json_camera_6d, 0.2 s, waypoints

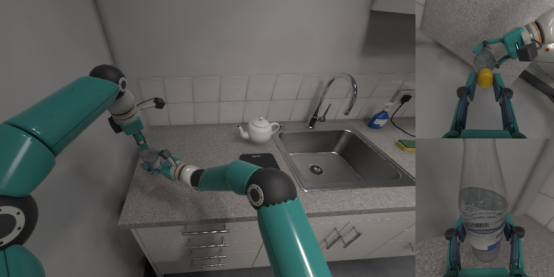R -224 81 701, -87 -25 42, 45 -74 49, 58. L -214 7 581, -1 54 84, 52 72 -46, 30. Camera 1560, 0 -78 -63
{"right": {"position": [-0.224, 0.081, 0.701], "rotation": [-0.190, -0.621, -0.761, 0.454, -0.743, 0.493], "gripper": 0.058}, "left": {"position": [-0.214, 0.007, 0.581], "rotation": [0.854, -0.432, 0.289, 0.520, 0.720, -0.460], "gripper": 0.030}}

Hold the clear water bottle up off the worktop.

{"right": {"position": [-0.224, 0.080, 0.700], "rotation": [-0.189, -0.619, -0.762, 0.453, -0.743, 0.492], "gripper": 0.048}, "left": {"position": [-0.214, 0.010, 0.584], "rotation": [0.854, -0.432, 0.289, 0.520, 0.720, -0.459], "gripper": 0.000}}
